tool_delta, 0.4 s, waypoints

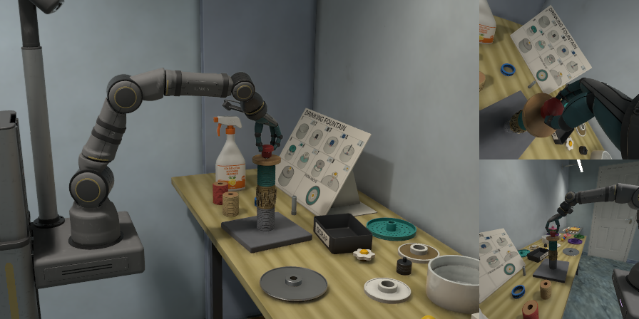R 79 444 1632, 0 100 -2, 78 1 63, 31, tips 14 18 104, 17 63 105, 3 61 105. Base. Camera 722, 0 28 96, 100 0 0

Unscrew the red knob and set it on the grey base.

R500501496498500391485t501520494i500486497m500493498 B500500500
